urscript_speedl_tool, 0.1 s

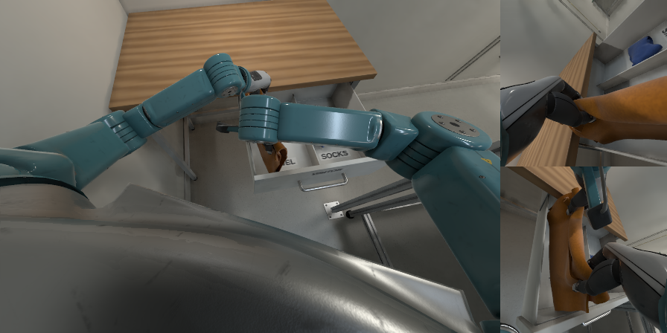R 64 424 253, 6 99 -12, 48 8 87, 3, tips 13 32 126, 21 49 125, 4 50 125. L 27 427 443, 1 96 28, -72 20 -66, 2, tips 18 -35 126, 20 -54 126, 5 -51 125. Base. Camera 1284, 0 91 40, 100 0 0

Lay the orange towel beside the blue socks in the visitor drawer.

speedl(in_tool([0.023, 0.026, 0.174, 0.19, -0.30, -0.04]), a=5) # right
rq_move(255) # right
set_thumb([0.000, 0.000, 0.000]) # right
set_index([0.000, 0.000, 0.000]) # right
set_middle([0.000, 0.000, 0.000]) # right
speedl(in_tool([0.040, 0.018, 0.210, -0.08, 0.28, 0.06]), a=5) # left
rq_move(255) # left
set_thumb([0.000, 0.000, 0.000]) # left
set_index([0.000, 0.000, 0.000]) # left
set_middle([0.000, 0.000, 0.000]) # left
set_base([0.000, 0.000, 0.00])
